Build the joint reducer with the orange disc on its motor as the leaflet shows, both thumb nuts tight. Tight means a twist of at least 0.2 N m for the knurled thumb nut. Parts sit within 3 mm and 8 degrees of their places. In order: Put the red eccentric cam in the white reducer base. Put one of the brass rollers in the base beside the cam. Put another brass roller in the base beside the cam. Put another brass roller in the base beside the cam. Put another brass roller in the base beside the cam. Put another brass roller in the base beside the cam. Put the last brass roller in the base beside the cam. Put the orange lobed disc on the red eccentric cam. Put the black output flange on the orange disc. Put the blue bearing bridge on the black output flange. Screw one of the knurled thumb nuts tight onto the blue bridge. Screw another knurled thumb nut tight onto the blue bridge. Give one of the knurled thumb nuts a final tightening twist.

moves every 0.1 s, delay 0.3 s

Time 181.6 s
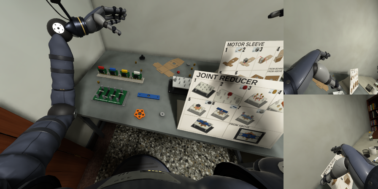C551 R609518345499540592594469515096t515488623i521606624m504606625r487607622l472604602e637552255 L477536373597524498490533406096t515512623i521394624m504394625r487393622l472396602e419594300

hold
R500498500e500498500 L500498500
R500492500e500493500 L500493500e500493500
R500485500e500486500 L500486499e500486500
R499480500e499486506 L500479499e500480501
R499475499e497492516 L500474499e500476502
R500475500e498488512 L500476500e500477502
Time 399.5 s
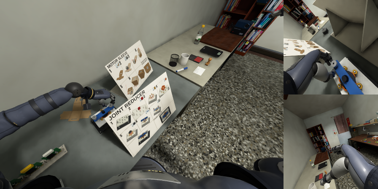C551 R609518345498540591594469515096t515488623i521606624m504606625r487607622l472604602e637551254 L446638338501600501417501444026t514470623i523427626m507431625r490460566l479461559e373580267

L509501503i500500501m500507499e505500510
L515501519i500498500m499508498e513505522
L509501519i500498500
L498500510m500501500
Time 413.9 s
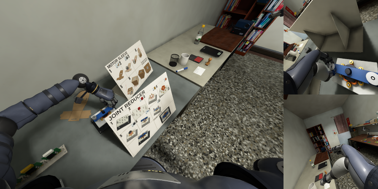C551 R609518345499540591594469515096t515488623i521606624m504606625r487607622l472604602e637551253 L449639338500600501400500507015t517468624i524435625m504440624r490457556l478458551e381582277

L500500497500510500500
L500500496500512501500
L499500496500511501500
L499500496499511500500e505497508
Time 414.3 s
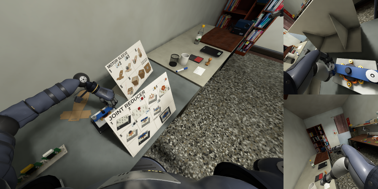C551 R609518345499540591594469515096t515488623i521606624m504606625r487607622l472604602e637551254 L449639338501600500401501512015t516468624i524435625m504440624r490457556l478458551e382583279

L498500495499511501500t499467484i497521492
L498500495500507501500
hold
hold
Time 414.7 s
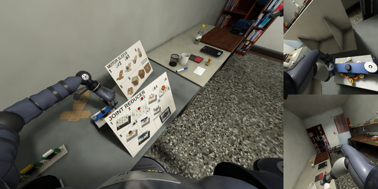C551 R609518345499540591594469515096t515488623i521606624m504606625r487607622l472604602e637551253 L448639338501600500404501529015t516468624i524435625m504440624r490457556l478458551e384582282

L498500496499506501500
L498500495499510501500
L497500495499511501500
L497500495499512501500
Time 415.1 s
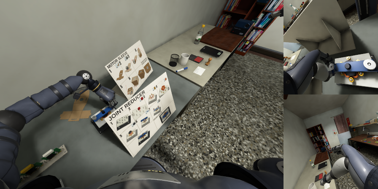C551 R609518345499540591594469515096t515488623i521606624m504606625r487607622l472604602e637551253 L448639338501600501406500533015t515467624i524435625m504439624r490457556l478458551e384582283

L496500495499512501500
L496500494500511501500
L496500494500507501500
L496500494499503501500
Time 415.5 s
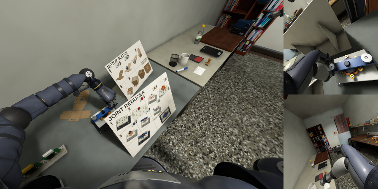C551 R609518345499540591594469515096t515488623i521606624m504606625r487607622l472604602e637551253 L448639337501600500412500548015t515467624i524435625m504439624r490457556l478458551e387582286

hold
hold
L499500496t500475490i497516495m501512495
L502500498t499491498i499506499m501504499
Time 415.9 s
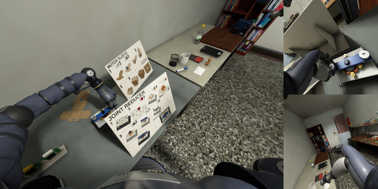C551 R609518345499540591594469515096t515488623i521606624m504606625r487607622l472604602e637551253 L448639337501600501416500554015t515467624i524435625m504439624r490457556l478458551e389582287

L502500498t500501500i500499500m500499500
Lt499501500i500498500m500497500
R501500499 L501500498t499502499i500496500m500495500
R501500499 Lt499502499i500495500m500495500
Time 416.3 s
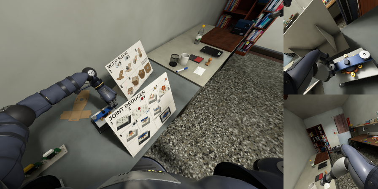C551 R609518345499540592594469515096t515488623i521606624m504606625r487607622l472604602e637551253 L449639338500600500416500555016t515469624i524435626m504440625r490457556l478458551e390582288

Lt500506500i500495500m501493501r500501502l500500503
Lt500506500i500498500m502494501r500502506l500501503
Li500499500r500501505l501502506
Lt500501500r500501503l500501504
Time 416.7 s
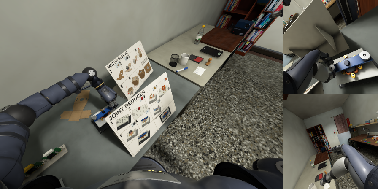C551 R609518345499540592594469515096t515488623i521606624m504606625r487607622l472604602e637550252 L449639338500600500417500555027t514474624i524430625m504433625r490458556l478458551e390582289

L500500500500499500500m501499500r500500502l500500503
R499500500 L499500500500493500500r500500502l500500502
L498500500500485500500r500500502
L499500501500482500500r500500502
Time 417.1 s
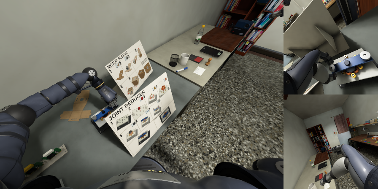C551 R609518345499540592594469515096t515488623i521606624m504606625r487607622l472604602e637550252 L449639338500600500416500555034t514478624i524429626m505430626r490459562l478460557e390582289

L499500500500482500500r500500502l500500501
L499500500500482499500r500500502e487497487
L499500500501482499500
L499500500501482500500l501501501
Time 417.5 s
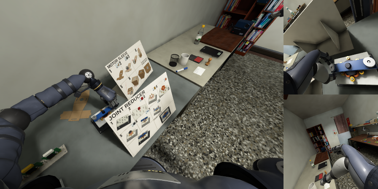C551 R609518345499540591594469515096t515488623i521606624m504606625r487607622l472604602e637551253 L449639338500600500407500536033t515478624i524429626m506429626r490459564l478460558e387583285

L499500500500482500500
L500499501500482500500
L500499501500483500500
L499500500500490499500
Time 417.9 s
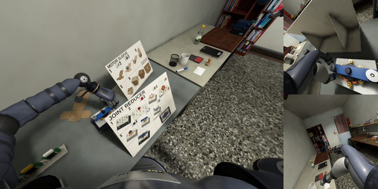C551 R609518345499540592594469515096t515488623i521606624m504606625r487607622l472604602e637551253 L449639338500600500400500508033t515478624i524429626m506429626r490459566l479461559e382582279

hold
L500500500
hold
Lt500496500i500505500m500505500
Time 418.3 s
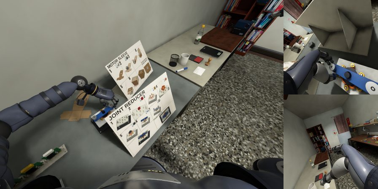C551 R609518345499540592594469515096t515488623i521606624m504606625r487607622l472604602e637551253 L449639338501600500401501489033t515478624i524429626m506429626r490459566l479461560e378582275

Lt500489500i500512500m500512500
Lt500489500
Lt500491500i500503499m500506499
Lt501495498i499506498m500503498
Lt502481493i498513496m500509495r500500498l500500498
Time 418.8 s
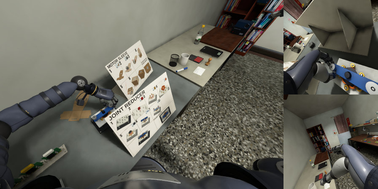C551 R609518345499540592594469515096t515488623i521606624m504606625r487607622l472604602e637551253 L449639338501600500401501489021t515472624i524435626m506436626r490459566l479461560e378582275

Lt504470487i497519494m499515493r500500497
Lt503474490i497517494m499513494l501500497
Lt504471488i496519493m499513494r500500497l501499497
L500500499500505501500t503472489m500511495r500500497
L500500500500509501500t503476491i497516494m500509496l500500498
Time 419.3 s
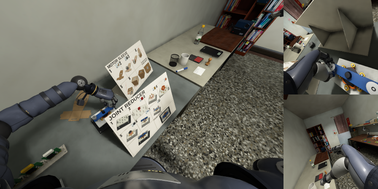C551 R609518345499540592594469515096t515488623i521606624m504606625r487607622l472604602e637551253 L449639338501600500401501489016t515469624i525436626m506440625r490459564l479461558e378582275

L500500500500511500500t503473489i498519493m500510495r500500497l500500498
L500500500500511500500t503470487i498520493m500511495l500500498
L500500499500507500500t502467485i497522492m500512494r500499497l500499498
Lt501468485l500499498
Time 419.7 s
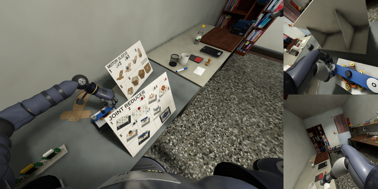C551 R609518345499540592594469515096t515488623i521606624m504606625r487607622l472604602e637551253 L449639338500600500400500498016t516469624i523436626m505441624r490459561l479460555e379582277

Lt501469486i495521492m500511495r500499498l500499498
Lt500470487
L500500499500501501500
L500500499500505501500t500472488i496520492m500510495r499499499l500499499
L500500499500510500500m500509496
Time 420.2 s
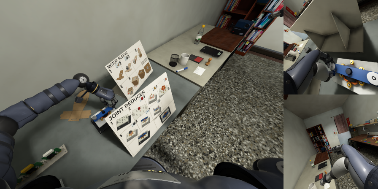C551 R609518345499540592594469515096t515488623i521606624m504606625r487607622l472604602e637551253 L449639338501600500400501506015t517468624i525436626m505441624r490459557l479459552e381582278

L500500498500511500500t499473489i497520493
L499500497500512500500t498473489r500499499
L499500497500512501500
L498500496500511501500t496473488m501508496
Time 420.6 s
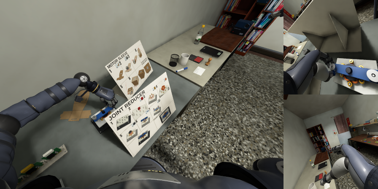C551 R609518345499540592594469515096t515488623i521606624m504606625r487607622l472604602e637551253 L449639338500600500401500513015t518469624i524435626m505442624r490458556l478458551e382583280

L498500496500508500500
hold
Lt494473488i496522492
hold
